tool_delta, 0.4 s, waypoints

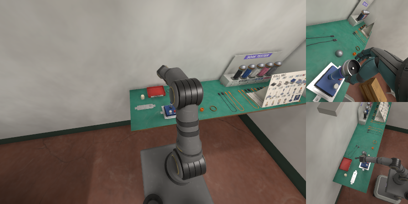R 164 540 538, 0 100 0, 99 0 15, 57, tips 14 4 104, 20 74 105, 5 74 105. Base. Camera 1557, 0 78 63, 100 0 0

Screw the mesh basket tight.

R500498500501500401502t499500500i500501500m500501500
